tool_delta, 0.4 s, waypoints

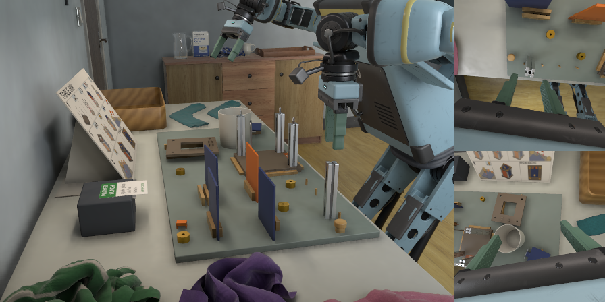R -16 158 1441, -49 83 -27, -47 0 88, 110. L 210 260 824, 0 100 0, -5 0 100, 43. Base. Camera 449, -1 32 95, 100 2 0

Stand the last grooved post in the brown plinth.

R500500500500500500500 L501501569500500500500 B500500500
